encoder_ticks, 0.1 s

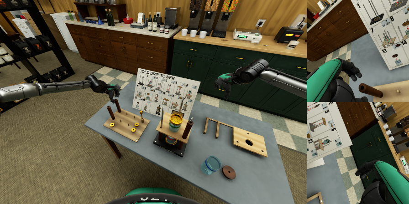R joints 69 69 -71 99 52 -59 25, 559 -368 1001, 4 -25 -97, 99 14 1, 70, tips 15 4 124, 24 89 126, 7 89 125, -10 40 66, -21 39 59. L joints 89 43 -115 73 68 -32 43, 627 253 885, 0 1 -100, -99 11 0, 44, tips 14 -17 125, 24 -77 126, 6 -77 126, -10 -40 66, -21 -39 59. Torso joints 331. Base. Head 0 43. Camera 103 0 1389, 70 0 -72, 0 -100 0
2830,2828,1240,3178,2641,1379,2335,70,15,4,124,24,89,126,7,89,125,-10,40,66,-21,39,59,3058,2533,745,2880,2821,1688,2532,44,14,-17,125,24,-77,126,6,-77,126,-10,-40,66,-21,-39,59,331,0,0,2048,2049,2538

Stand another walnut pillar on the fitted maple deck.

2830,2829,1240,3179,2641,1379,2335,70,15,4,124,24,89,125,7,90,125,-10,40,66,-21,39,59,3031,2519,747,2856,2804,1707,2544,44,15,-18,125,24,-77,126,6,-77,126,-10,-41,66,-21,-39,60,331,0,0,2048,2047,2537
